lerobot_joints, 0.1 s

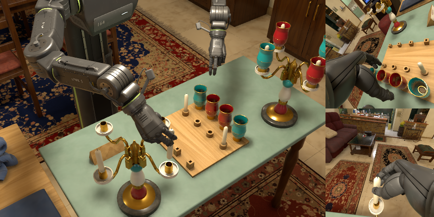R joints 85 43 -72 57 79 -53 49, 734 -302 408, 21 52 -83, 91 -41 -2, 10, tips 13 28 104, 20 49 106, 5 51 105, -8 36 47, -19 35 43. L joints 75 66 -89 115 79 -44 0, 483 196 253, 0 0 -100, -65 76 0, 68, tips 13 1 105, 20 -79 106, 5 -79 105, -8 -33 56, -18 -33 50. Torso joints 817. Base. Camera 1187 -771 1090, -53 52 -67, 70 71 -1
{"right_j1.pos": 84.9, "right_j2.pos": 42.9, "right_j3.pos": -71.7, "right_j4.pos": 57.2, "right_j5.pos": 79.4, "right_j6.pos": -52.6, "right_j7.pos": 48.8, "right_grip.pos": 12, "right_thumb_x.pos": 12.9, "right_thumb_y.pos": 27.8, "right_thumb_z.pos": 104.4, "right_index_x.pos": 20.3, "right_index_y.pos": 49.2, "right_index_z.pos": 105.8, "right_middle_x.pos": 5.3, "right_middle_y.pos": 50.5, "right_middle_z.pos": 104.8, "right_ring_x.pos": -8.3, "right_ring_y.pos": 35.7, "right_ring_z.pos": 46.8, "right_little_x.pos": -18.5, "right_little_y.pos": 35.1, "right_little_z.pos": 42.9, "left_j1.pos": 75.4, "left_j2.pos": 65.8, "left_j3.pos": -88.9, "left_j4.pos": 114.5, "left_j5.pos": 79.2, "left_j6.pos": -44.1, "left_j7.pos": -0.2, "left_grip.pos": 84, "left_thumb_x.pos": 12.5, "left_thumb_y.pos": 1.3, "left_thumb_z.pos": 104.5, "left_index_x.pos": 19.9, "left_index_y.pos": -79.2, "left_index_z.pos": 105.8, "left_middle_x.pos": 5.1, "left_middle_y.pos": -79.4, "left_middle_z.pos": 105.2, "left_ring_x.pos": -8.5, "left_ring_y.pos": -33.5, "left_ring_z.pos": 55.7, "left_little_x.pos": -18.3, "left_little_y.pos": -33.0, "left_little_z.pos": 49.7, "t1.pos": 817.3, "forward.pos": 0.0, "left.pos": 0.0, "turn_left.pos": 0.0}

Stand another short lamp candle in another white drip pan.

{"right_j1.pos": 83.1, "right_j2.pos": 43.0, "right_j3.pos": -71.5, "right_j4.pos": 56.5, "right_j5.pos": 79.2, "right_j6.pos": -50.7, "right_j7.pos": 48.0, "right_grip.pos": 0, "right_thumb_x.pos": 14.8, "right_thumb_y.pos": 39.5, "right_thumb_z.pos": 100.5, "right_index_x.pos": 18.9, "right_index_y.pos": 42.4, "right_index_z.pos": 103.6, "right_middle_x.pos": 5.1, "right_middle_y.pos": 45.7, "right_middle_z.pos": 102.8, "right_ring_x.pos": -8.4, "right_ring_y.pos": 35.8, "right_ring_z.pos": 46.6, "right_little_x.pos": -18.3, "right_little_y.pos": 35.1, "right_little_z.pos": 42.9, "left_j1.pos": 75.4, "left_j2.pos": 65.8, "left_j3.pos": -88.9, "left_j4.pos": 114.5, "left_j5.pos": 79.2, "left_j6.pos": -44.1, "left_j7.pos": -0.2, "left_grip.pos": 85, "left_thumb_x.pos": 12.4, "left_thumb_y.pos": 1.3, "left_thumb_z.pos": 104.5, "left_index_x.pos": 19.9, "left_index_y.pos": -79.0, "left_index_z.pos": 105.8, "left_middle_x.pos": 5.1, "left_middle_y.pos": -79.6, "left_middle_z.pos": 105.2, "left_ring_x.pos": -8.5, "left_ring_y.pos": -33.4, "left_ring_z.pos": 55.7, "left_little_x.pos": -17.9, "left_little_y.pos": -33.1, "left_little_z.pos": 49.0, "t1.pos": 817.3, "forward.pos": 0.0, "left.pos": 0.0, "turn_left.pos": 0.0}
